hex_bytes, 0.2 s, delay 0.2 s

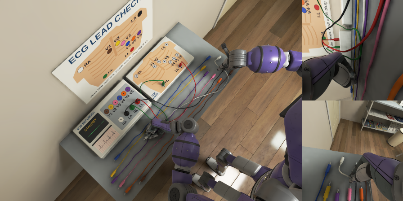R 360 1017 489, -42 91 1, 81 37 45, 0, tips 12 40 126, 17 51 125, 6 44 67, -10 42 59. L -21 1041 135, -62 57 -54, 69 8 -71, 0, tips 12 -35 124, 16 -56 126, 7 -44 65, -10 -42 57. Base. Camera 1054, -1 96 29, 100 1 0

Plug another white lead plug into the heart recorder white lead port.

800800800800800800FE68008008008008008008008008008008008007D47FC7E5800800800FFF800800800800800800800800800800800800800800800
